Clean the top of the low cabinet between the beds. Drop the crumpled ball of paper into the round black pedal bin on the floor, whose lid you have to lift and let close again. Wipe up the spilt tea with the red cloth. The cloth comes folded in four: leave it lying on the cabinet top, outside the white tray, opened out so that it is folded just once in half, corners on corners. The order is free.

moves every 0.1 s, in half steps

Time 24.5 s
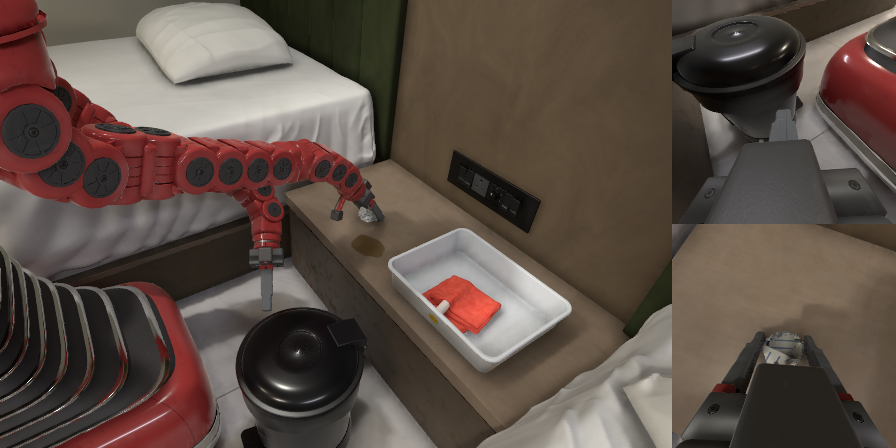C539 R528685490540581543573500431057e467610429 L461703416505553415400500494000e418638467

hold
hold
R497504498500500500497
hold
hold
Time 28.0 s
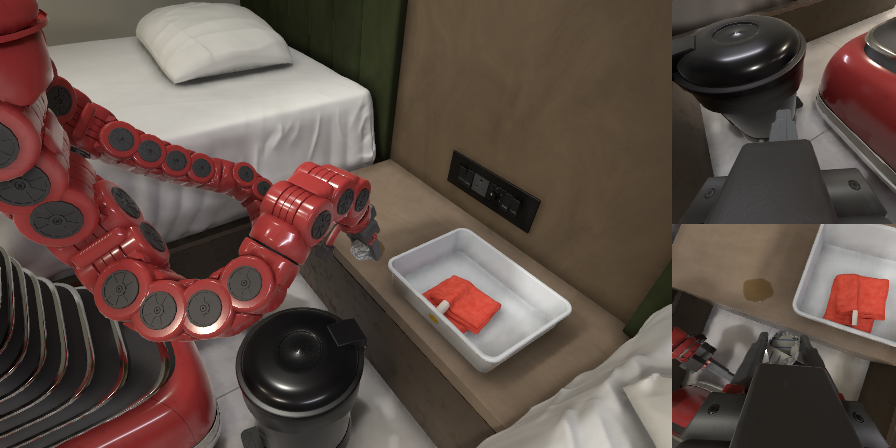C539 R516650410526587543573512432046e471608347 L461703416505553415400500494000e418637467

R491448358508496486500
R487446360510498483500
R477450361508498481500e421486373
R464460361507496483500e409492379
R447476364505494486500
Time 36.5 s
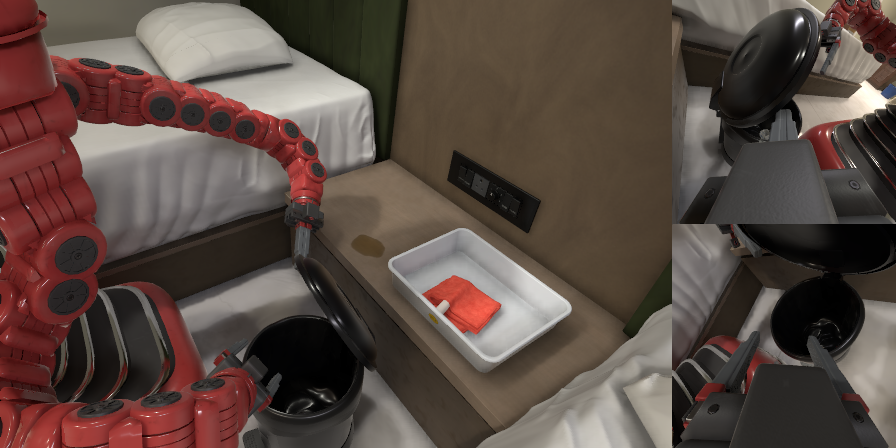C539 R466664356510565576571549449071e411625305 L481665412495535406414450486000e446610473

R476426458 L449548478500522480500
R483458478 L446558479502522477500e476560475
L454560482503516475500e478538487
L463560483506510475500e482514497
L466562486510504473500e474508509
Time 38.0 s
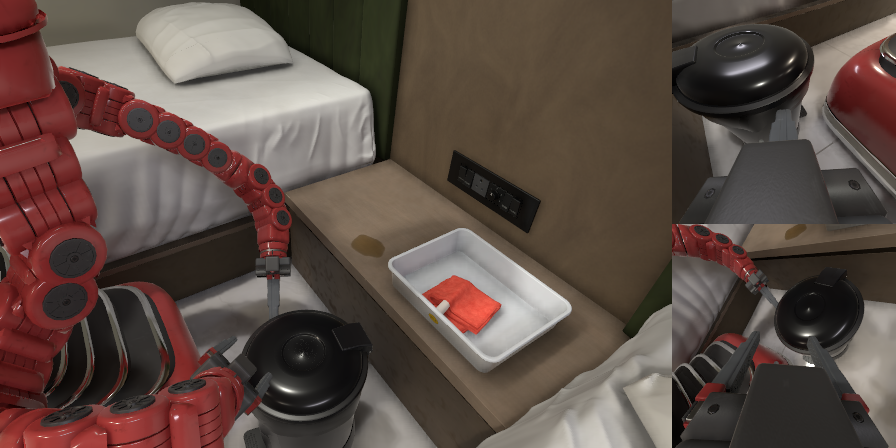C539 R464657352509564576571549450071e410621301 L465702408505552415400500494000e429629469

R499498502 L467498553
L461486561500500500512
L457472567
L455454566500502500536e488438568
L458438566
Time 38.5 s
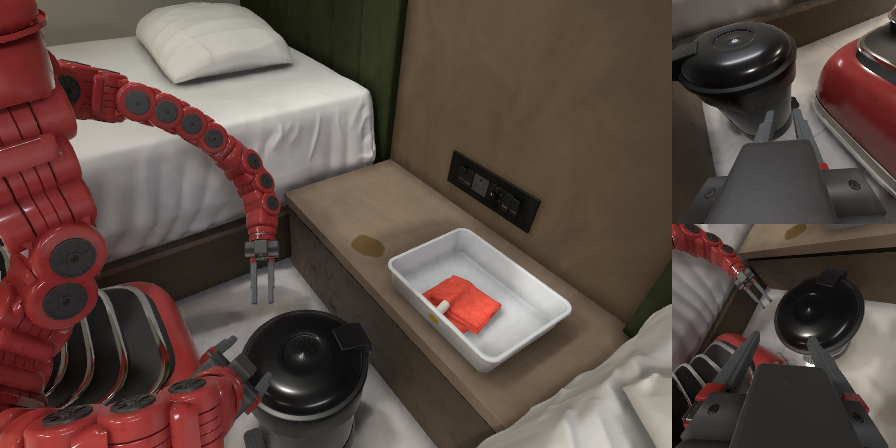C539 R464657352509564576571549450071e410621301 L457698420506553415400501493033e425622481

L464440553
L474460533
hold
hold
L498496499
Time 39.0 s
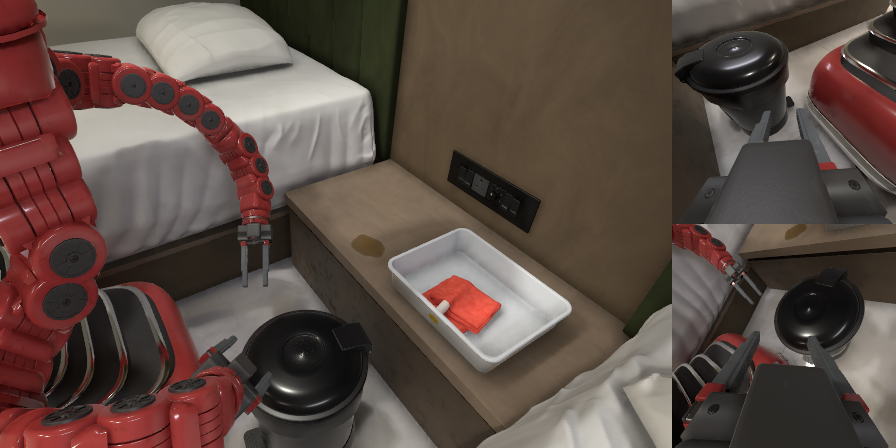C539 R464657352509564576571549450071e410621301 L453692426506553415400500494036e424613487

hold
hold
hold
hold
L501496498
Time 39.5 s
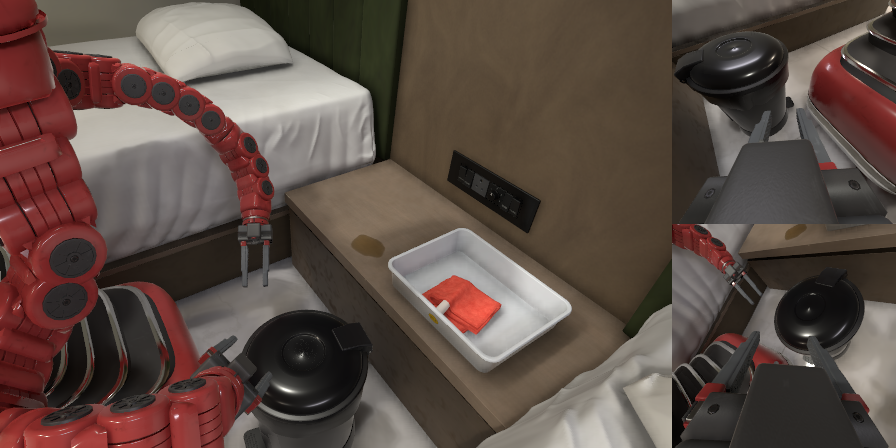C539 R464657352509564576571549450071e410621301 L454692425505553415400500494036e424613487

hold
hold
hold
R547496492498510503496 L504472518505506523500
R595494487497520508493 L513446536514510546500
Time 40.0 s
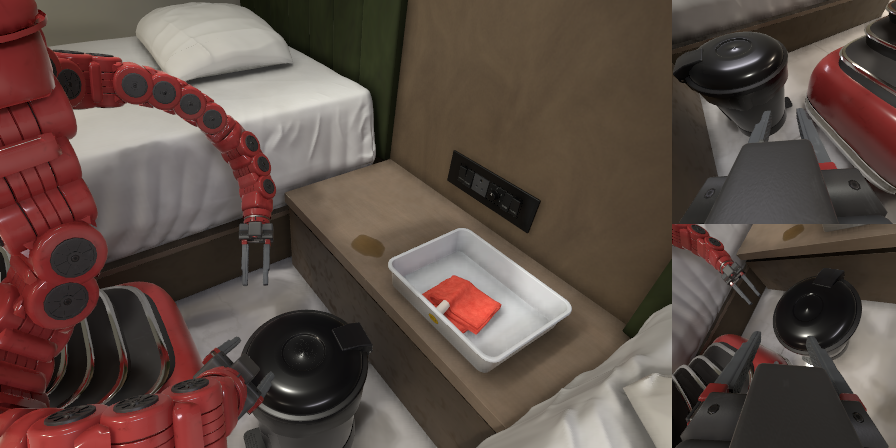C539 R467656351510565576570550448063e411621300 L454690426501554416400495495036e425612487

R634486488497528510500e600480488 L527426559526506563500
R647478497499534512496e608484496 L540422571537500566500
R653466506502536511500 L554424580546490560500
R650460516506538512497 L563426587551480556500
R649456525510538514500 L573430594555470547500
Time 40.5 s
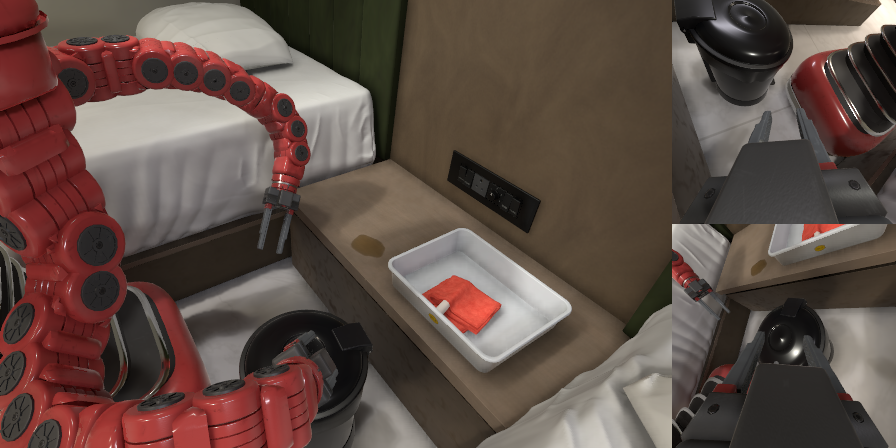C539 R496652352520565573552557436057e432618300 L463676442478570432412456483036e444592484

R646450533513538516496 L576434596555462539500
R643448543515538520500 L584434599557454531500
R638446552516538526497 L586434600555448522500
R632444562516536529500 L586432600553442516500
R624446571516536533496 L586430600549438510500
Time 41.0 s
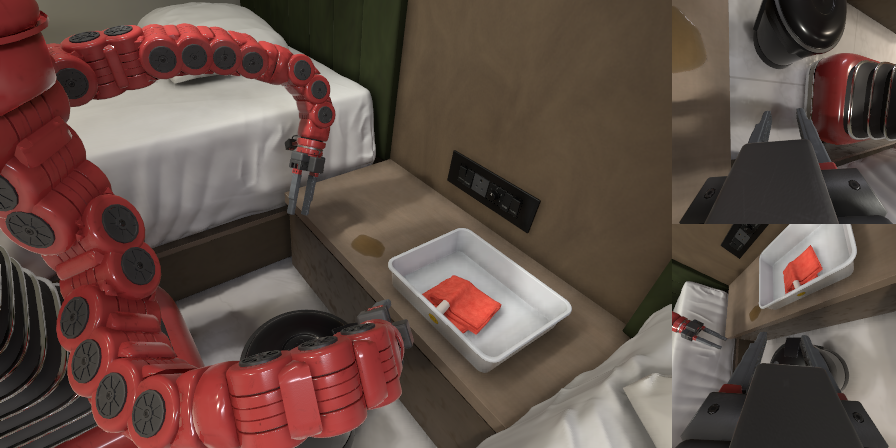C539 R524642361526562574525570433045e456614307 L480663462483587455434455439036e452575481

R617444581516534536500 L586426600547436504500
R608446589514532539496 L583426604544434500500
R600444601510532544500 L581422604541432495500
R589448610507530549495 L577418606537430490500
R576448618502532553500e603416638 L571414607532428486500
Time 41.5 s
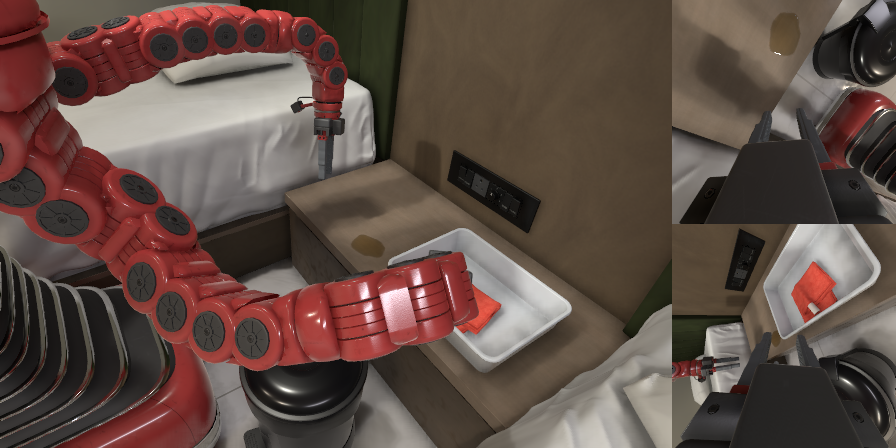C539 R543633378524563574492577437037e479604325 L495649481498597475467476409036e454562480

R564450624495532555500 L567412609530428482500
R545456626484534557500 L561408610528428478500
R527464620474536557500 L553406609526430477500
R513470595468534548500 L544412597522438476500
R507476566466532537500 L532426582518448478500e494464491
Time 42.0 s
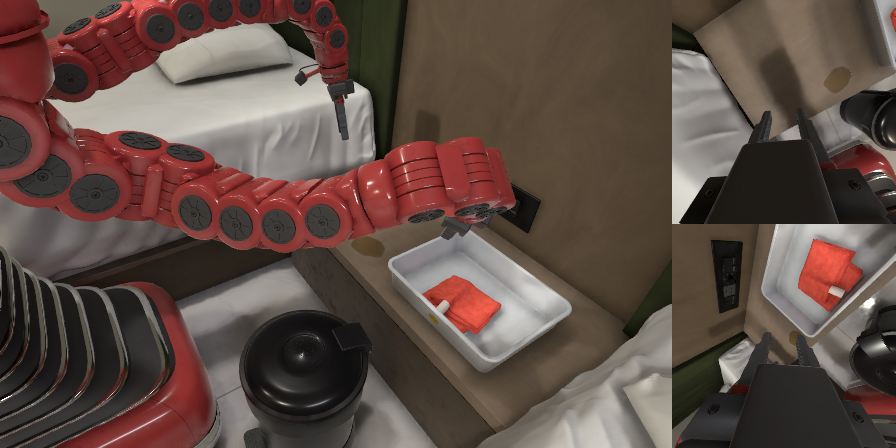C539 R553625403512579561448557436037e496584356 L507630504519598500517496402036e452549481

R502482546467528528500 L526432570514456480500e496482485
R505480531468530521500 L522432570512458479500e496502478
R512478521462536515500e507426608 L516426580513452478500e495518477
R521470508455542507500e497412621 L511424584513452475500e493522483
R529464491448548500500e487408628 L508440565511462481500e497518488
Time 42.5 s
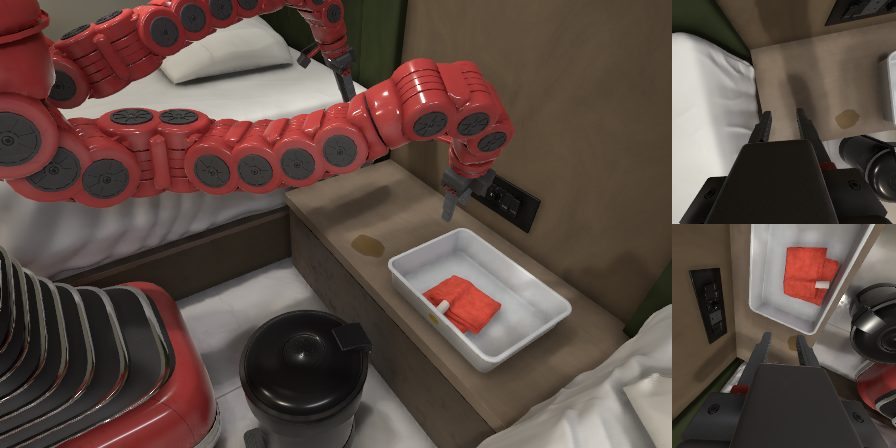C539 R555621408512592536427533440037e499569377 L512616520532593516547499412036e451547478

R532460476447546492500e482420615 L503464537e499512494
R523468475460534491500e485446580 Le502510497
hold
hold
R501494498497502498500
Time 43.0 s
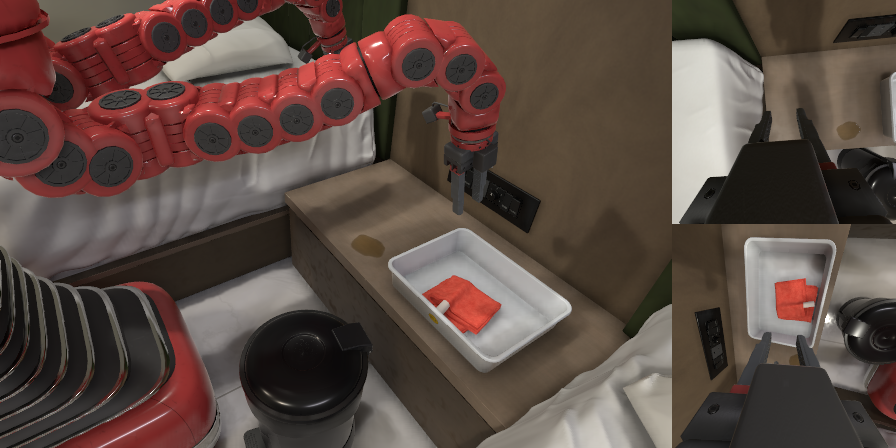C539 R559617405520597513417524449037e497559392 L512613522533592520552499415036e450548477

R500496500
L496498499
L497498498
hold
hold
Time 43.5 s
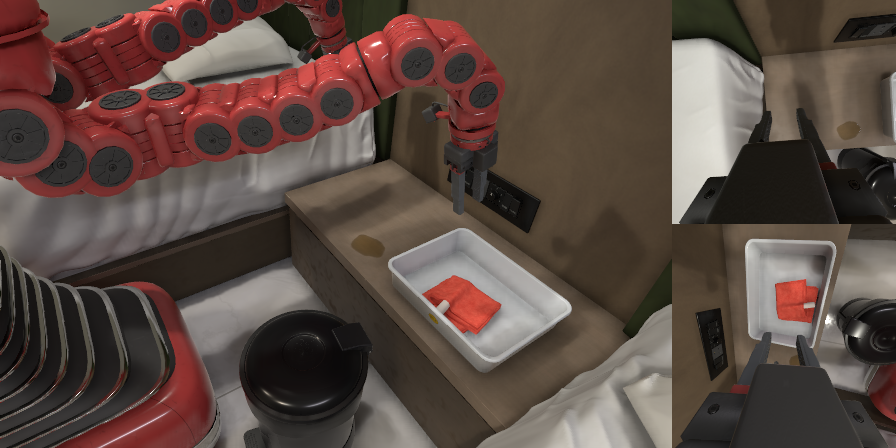C539 R559617405521597513418524449037e496559392 L512613522533592520552499415036e450548477

L498498499
hold
R497498500
hold
hold
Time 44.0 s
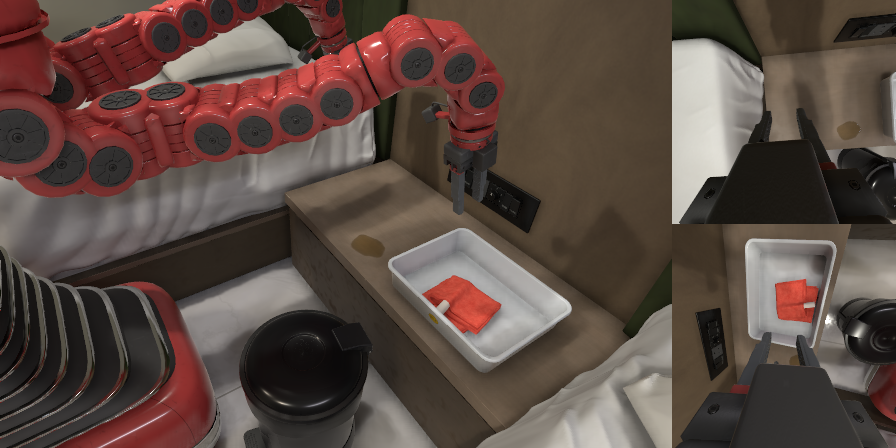C539 R559617405521597513418524449037e496559392 L512613522533592520552500415036e450548477

hold
R497500500
R497506500e502506501 L498504499e500512500
R498518499e502518501 L498518499e500524500
R498532499e502534501 L498534499e500542500
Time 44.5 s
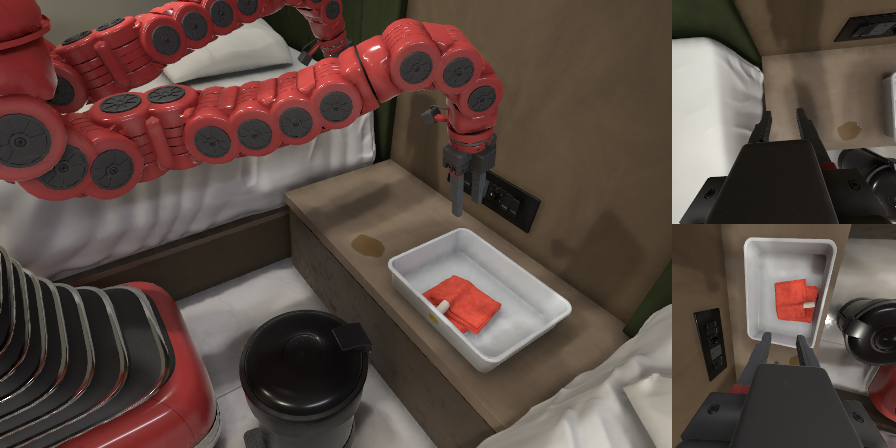C539 R559619405521597513418524449037e496560392 L512615522533592520552500415036e450549477

R498548499e503550500 L497548500e500558500
R498562499e502562501 L497562500e500566500
R498564499e502564501 L497564500e500566500
R497560500e502560501 L498562499e500562500
R497554500e502556501 L498554499e500560500
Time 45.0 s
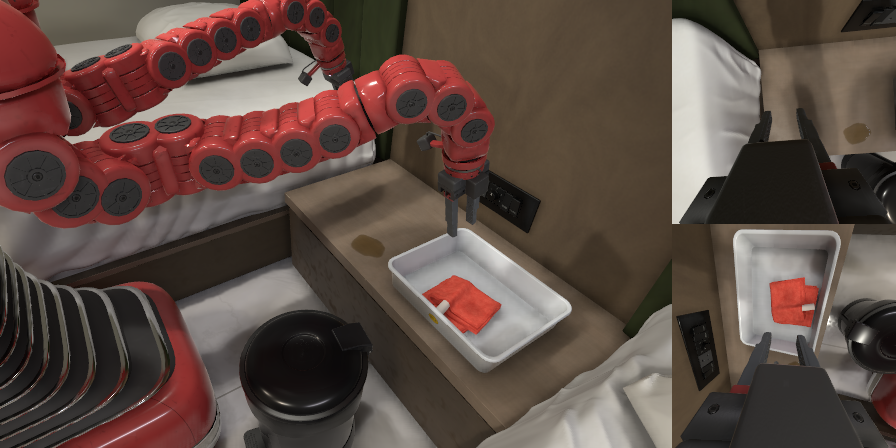C539 R559631405521597513418524449037e496571392 L512628523533592520552500415036e450561477

R498554499e503554502 L498552499e500560500
R498548499e503548500 L498546499e500554500
R498550499e504550501 L498548499e500556503
R498546499e504550501 L498546499e499552502
R500550500e504554501 L497550500e499556502
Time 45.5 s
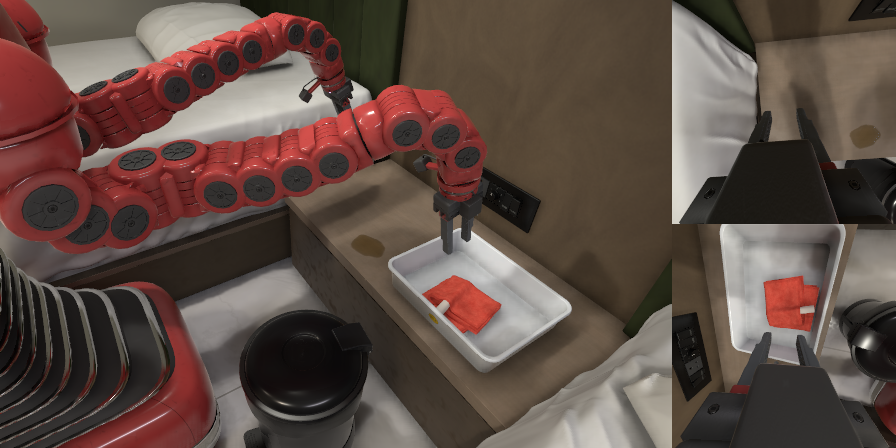C539 R559642405521597513418524449037e496582392 L512638522533592520552500415036e450571477

R500552500e504554501 L498554499e500558503
R498552499e502554501 L498552499e502560501
R498546499e502548501 L498548499e502556501
R497542500e502544501 L497542500e499548502
R497536500e504540501 L498536499e499548502
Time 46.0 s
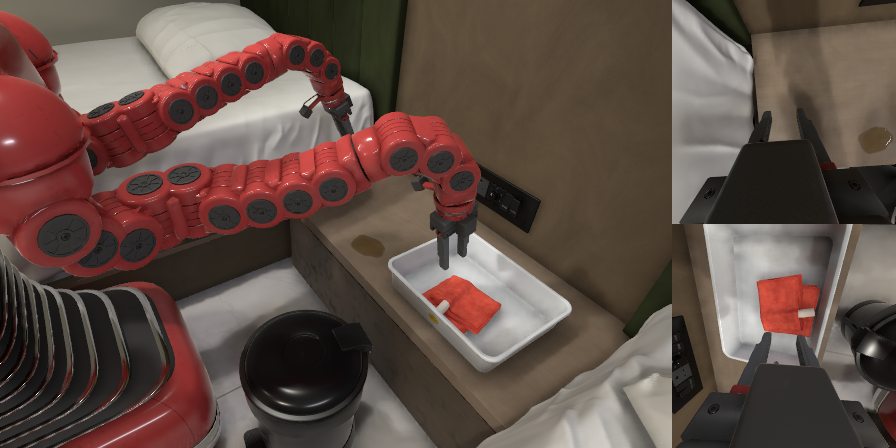C539 R559652405521597513418524449037e496592392 L512648522533592520552500415036e450582477

R499526502e504532501 L498524499e500540503
R500512500 Le500524503
hold
hold
L497500500
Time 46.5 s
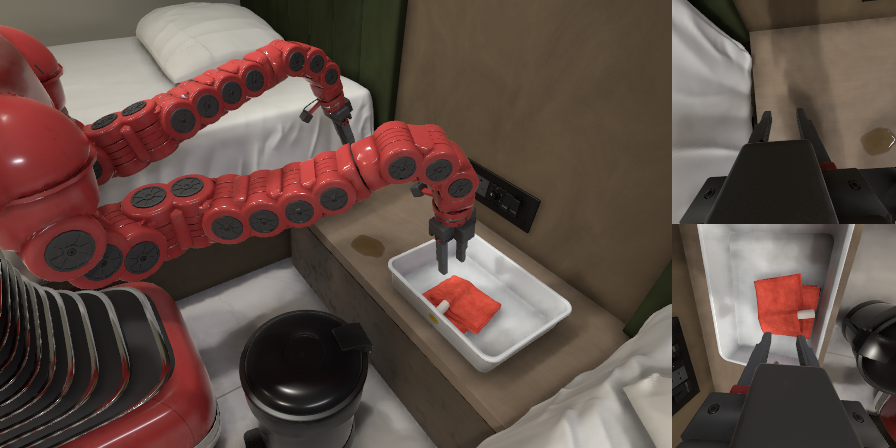C539 R559655405521597513418524449037e496597392 L512651522533592520552500415036e450586477

hold
hold
R496530499e494502508 Le500504503
R493562500e490516510 Le500504503
R490590500e487534511 Le500502503
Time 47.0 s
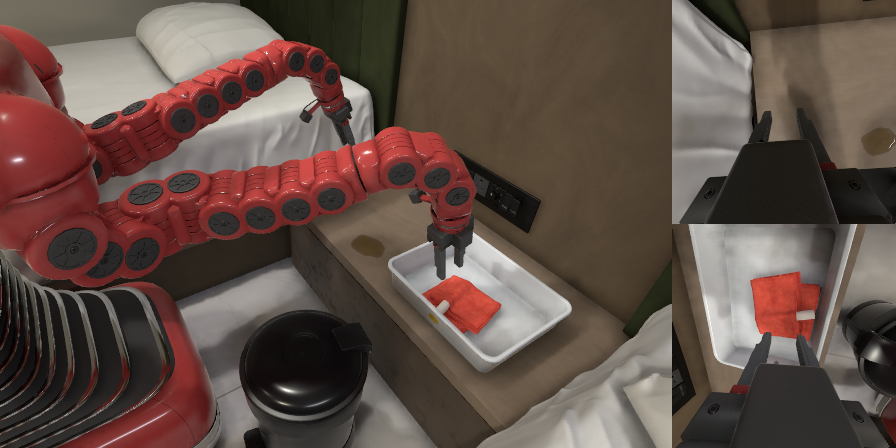C539 R559660405520597513418524449037e496597393 L512651523533592520552500415036e450586478

R490600497
R492598497
R491590499
R496574499
R496558499
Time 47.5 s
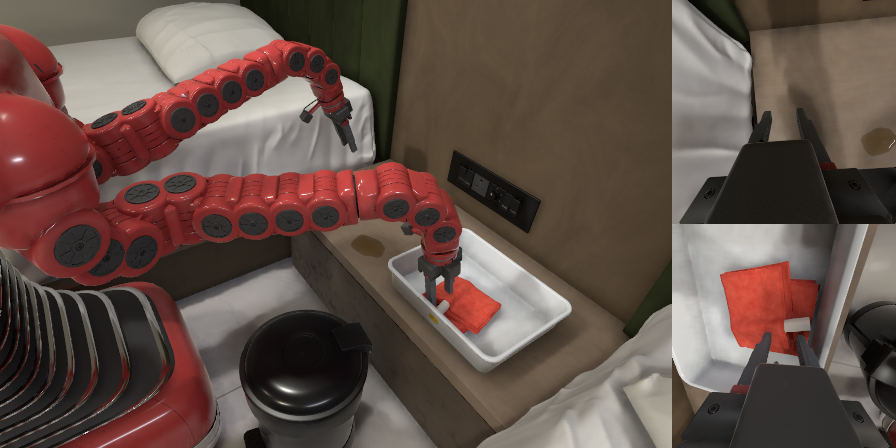C539 R557679405520597513418524449037e494606394 L512651522533592520552500415036e450586478

R500544500
R498540499
R498528499500500500497
R498516499500500500490
hold
